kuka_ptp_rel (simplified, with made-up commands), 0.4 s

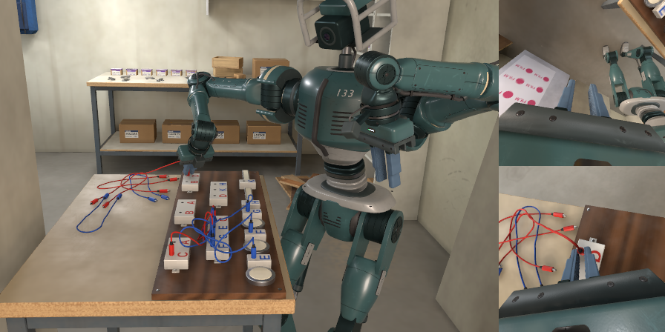R joints 89 87 -114 137 -121 108 -19, 230 -441 921, -20 -57 -80, -95 32 0, 11. L joints 130 54 -117 93 -64 110 13, 412 334 1142, -24 11 -97, -39 -92 -1, 26. Torso joints 413. Base. Camera 1209 678 1432, -72 -62 -31, -66 75 3

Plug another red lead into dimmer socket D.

R: PTP_REL {A1 0.50, A2 -0.29, A3 0.76, A4 1.00, A5 0.72, A6 2.49, A7 0.79}
R: GRIP(26.1)
L: PTP_REL {A1 0.15, A2 0.38, A3 -0.01, A4 0.21, A5 -0.08, A6 0.06, A7 -0.11}
